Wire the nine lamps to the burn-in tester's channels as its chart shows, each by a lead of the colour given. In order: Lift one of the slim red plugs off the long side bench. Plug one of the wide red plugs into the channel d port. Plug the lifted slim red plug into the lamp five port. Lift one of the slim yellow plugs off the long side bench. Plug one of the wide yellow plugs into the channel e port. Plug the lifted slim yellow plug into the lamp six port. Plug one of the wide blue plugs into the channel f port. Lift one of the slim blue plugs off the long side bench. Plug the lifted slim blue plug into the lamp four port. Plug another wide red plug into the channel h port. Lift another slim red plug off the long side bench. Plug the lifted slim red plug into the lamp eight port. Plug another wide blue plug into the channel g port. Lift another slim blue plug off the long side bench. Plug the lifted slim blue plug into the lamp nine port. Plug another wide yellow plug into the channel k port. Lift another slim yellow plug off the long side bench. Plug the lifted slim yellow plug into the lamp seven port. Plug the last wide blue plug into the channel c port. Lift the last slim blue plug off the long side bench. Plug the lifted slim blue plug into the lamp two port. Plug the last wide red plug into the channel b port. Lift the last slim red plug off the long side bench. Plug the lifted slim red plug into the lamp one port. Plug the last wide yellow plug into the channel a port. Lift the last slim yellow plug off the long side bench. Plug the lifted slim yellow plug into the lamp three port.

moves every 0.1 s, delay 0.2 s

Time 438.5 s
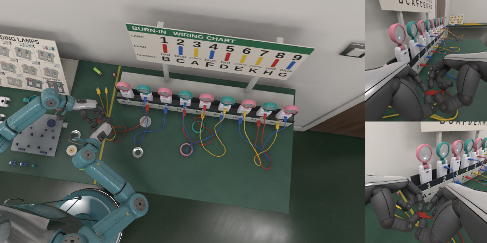C576 R413815325464571561587502549009t517530607i518564608m506543574e454807233 L412814326532580449415500447001t518465606i518442608m506455566e318785298

hold
Rt500503500i500497500
Rt500505500i500495500
Ri500495500
Ri501495500
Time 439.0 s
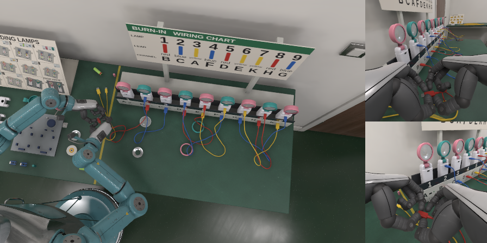C576 R413815326464571561587502549008t517530607i518564608m506543574e454807233 L412814326532580449415500447001t518465606i518442608m506455566e318785298

Rt501497500i501494500
L500500500
Rt501502498i501496498m500500499
Rt501508497i501494496m500500497 Lt502497499
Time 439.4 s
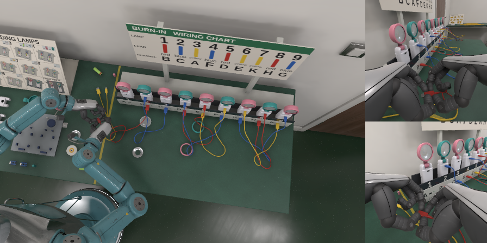C576 R413815326464571561587502549003t517532607i519557609m506543574e454807233 L412814326532580449415500447001t518465606i518442608m506455566e318785298

Rt501510495i501492494 Lt502496499i501504498
Rt501510496m500500497 Lt501497499i500503499
Ri502491495m500500497
R500500500i502491495m500500497
